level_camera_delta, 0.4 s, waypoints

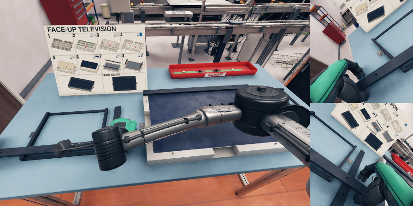R -107 427 230, 0 100 5, -10 -5 99, 38, tips 15 20 124, 24 73 125, 6 73 125, -10 40 66, -22 39 60. L -535 428 187, 0 100 5, 11 5 -99, 37, tips 15 -20 124, 23 -73 125, 6 -73 125, -10 -40 66, -22 -39 60. Base. Head -6 40. Camera 445, 1 72 69, 100 -1 0

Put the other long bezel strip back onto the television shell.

R500501500500501500492t500505500i500495500m500495500r500500499l500500500 L500501500500500500492t500495500i500505500m500505500r500500499l501500500 B500500500 E500499
